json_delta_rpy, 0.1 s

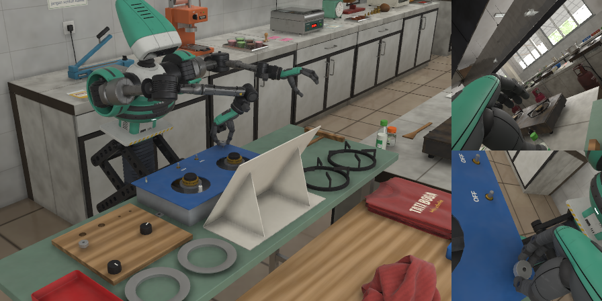R 458 37 98, 0 0 -100, -76 -65 0, 20, tips 16 29 124, 24 64 125, 6 63 125, -10 43 56, -22 42 51. L 545 514 226, 63 31 -71, -63 -33 -71, 73, tips 15 -3 125, 21 -91 126, 4 -91 125, -12 -91 122, -27 -91 108. Base. Camera 1688 -1382 872, -60 70 -40, 76 65 0

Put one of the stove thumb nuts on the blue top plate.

{"right": {"position": {"x": 0.0, "y": 0.0, "z": -3.0}, "grip": 0.05}}
